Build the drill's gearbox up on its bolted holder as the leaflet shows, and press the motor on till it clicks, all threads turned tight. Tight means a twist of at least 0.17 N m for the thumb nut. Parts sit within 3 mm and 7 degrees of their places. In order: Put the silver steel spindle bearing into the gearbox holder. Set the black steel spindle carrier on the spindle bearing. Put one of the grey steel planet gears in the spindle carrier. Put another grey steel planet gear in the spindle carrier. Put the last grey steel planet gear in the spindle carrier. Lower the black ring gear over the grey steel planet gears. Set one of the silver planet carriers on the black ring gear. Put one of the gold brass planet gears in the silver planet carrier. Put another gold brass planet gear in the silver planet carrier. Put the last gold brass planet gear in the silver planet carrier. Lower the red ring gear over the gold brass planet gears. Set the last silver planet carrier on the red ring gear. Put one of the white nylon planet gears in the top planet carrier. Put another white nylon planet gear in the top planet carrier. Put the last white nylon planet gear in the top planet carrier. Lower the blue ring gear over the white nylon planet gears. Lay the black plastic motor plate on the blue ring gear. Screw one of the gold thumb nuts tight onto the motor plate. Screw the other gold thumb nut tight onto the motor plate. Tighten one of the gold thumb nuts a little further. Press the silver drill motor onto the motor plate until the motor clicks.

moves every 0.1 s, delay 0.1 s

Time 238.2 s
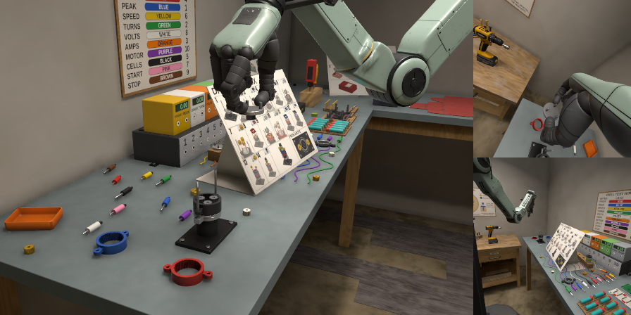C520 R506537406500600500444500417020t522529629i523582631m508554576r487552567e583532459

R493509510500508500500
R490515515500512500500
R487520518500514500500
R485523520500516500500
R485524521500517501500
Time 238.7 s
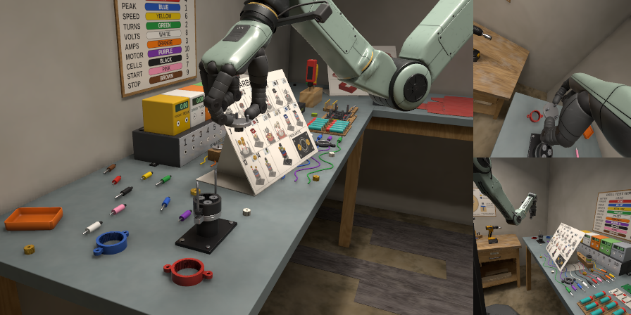C520 R501545413501600500428500430020t522529629i523582631m508554576r487552567e585535461

R485525521500517501500
R485527521500517500500
R484529521500518501500
R484531521501518501500
R484532521501517501500
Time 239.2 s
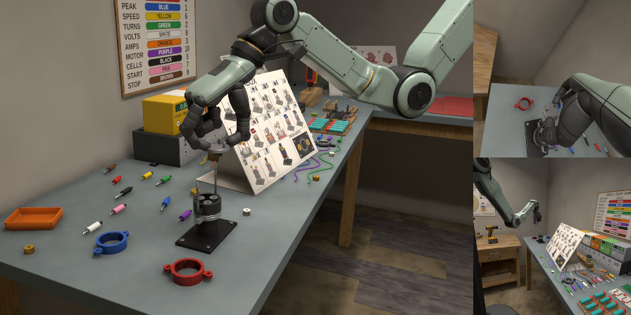C520 R492560425501600499409500458020t522529629i523582631m508554576r487552567e590539465

R485535520500517501500
R487537518500515501500
R489536515501512501500
R493529510501508501500
R497521505500504501500
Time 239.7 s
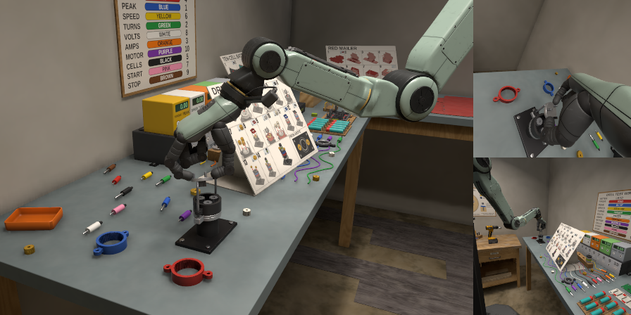C520 R484581435500600500401500485020t522529629i523582630m508554576r487552567e593542468

R499512502
hold
hold
R501499499
R501499499501501500500
